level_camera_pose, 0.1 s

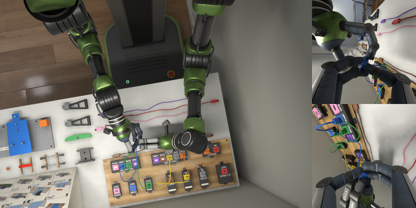R -64 1289 -52, 47 77 -44, 7 47 88, 2, tips 0 -10 129, 12 5 128, -12 12 131. L -60 1272 -57, -96 26 -6, 26 96 2, 0, tips 0 7 127, 12 -8 133, -12 4 126. Base. Camera 1401, 0 100 8, 100 0 0
R484822237547577456507547588002t500500500i500500500m500500500 L485818236404526494526596502000t500500500i500500500m500500500 B500500500

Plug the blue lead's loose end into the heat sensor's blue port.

R484822237547577456507547588000t500503498m500496498 Lt500490494i500515491m500502499
